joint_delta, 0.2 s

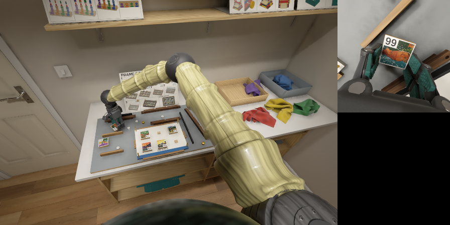R joints 96 10 50 70 111 57 -60, 871 10 895, 0 0 -100, 93 37 0, 57. Torso joints 799. Base. Head -24 44. Camera 126 -33 1651, 65 -29 -70, -41 -91 0

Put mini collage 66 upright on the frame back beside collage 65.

R533524501547501508492490 E501500
